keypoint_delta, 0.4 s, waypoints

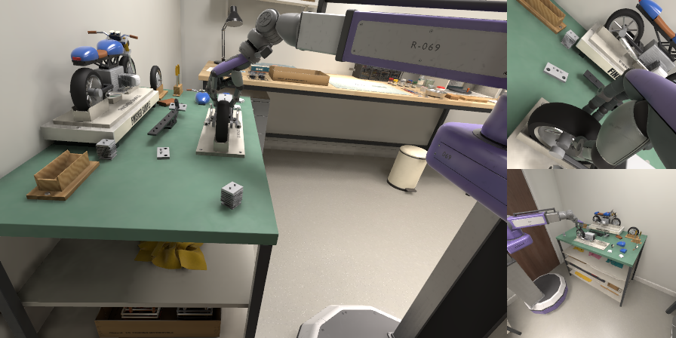R -63 201 746, 0 100 0, -100 0 -6, 29, tips 15 25 122, 23 69 123, 6 69 123, -7 29 64, -16 31 57. Base. Camera 1201, 5 48 88, 99 -11 0

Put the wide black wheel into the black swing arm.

R500507500486500500515500502t502522493i499488497m500489496r500500498l501500501 B500500500
